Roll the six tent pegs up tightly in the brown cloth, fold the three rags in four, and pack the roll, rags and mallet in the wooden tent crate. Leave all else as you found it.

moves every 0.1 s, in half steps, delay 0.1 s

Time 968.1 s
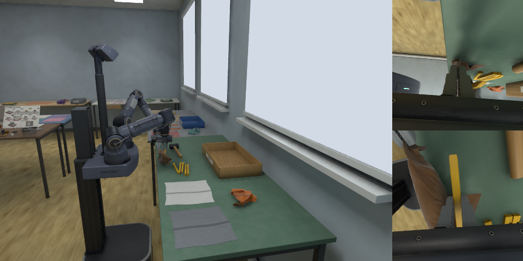C514 R440654688500600499600500506011e454571615 L424657710515566426598500520002e372554761

hold
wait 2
L498498500
L499498506
L500498510
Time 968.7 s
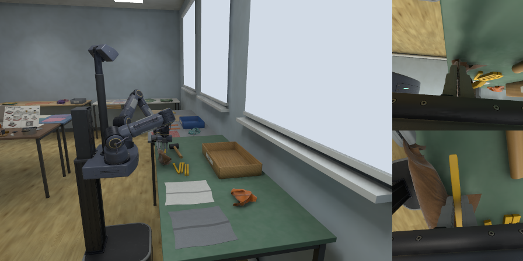C514 R440654688499600499600501506011e454571615 L424657710515566426598500520002e372554761

L500496510
L498496510
L498498510
L498498510
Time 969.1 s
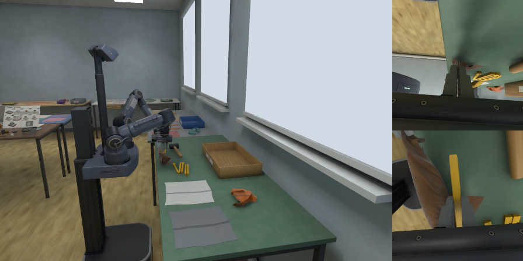C514 R440654688499600499600501506011e454571615 L425657713515566426598500520002e371553761

L499496508
L500496510
L500498510
L500498510
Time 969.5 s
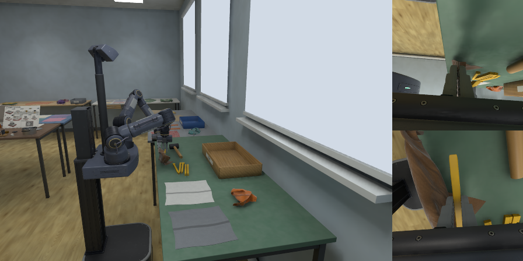C514 R440654688499600499600501506011e454571615 L425656716515566426598500520002e371553761

L499498508
L498496510
L500496510
L500498510
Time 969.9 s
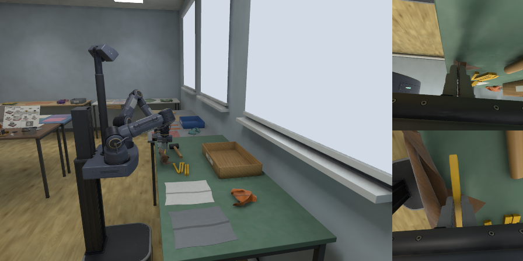C514 R440654688499600499600501506011e454571615 L425656718515566426598500520002e371554761

L499498508
L498496510
L500496510
L500498510
